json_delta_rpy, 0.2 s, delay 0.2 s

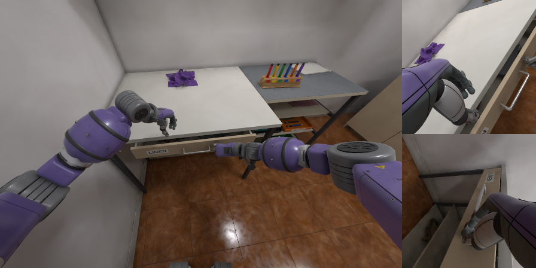R 583 -98 721, 72 11 -69, -15 99 0, 0, tips 15 42 124, 21 51 126, 4 49 125, -12 47 119. L 552 137 903, 0 0 -100, -94 35 0, 29, tips 15 -25 125, 24 -69 125, 6 -69 125, -10 -40 66. Base. Head 0 49. Camera 157 0 1327, 66 0 -75, 0 -100 0

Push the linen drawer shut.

{"right": {"position": {"x": 3.5, "y": 0.6, "z": 0.0}}}
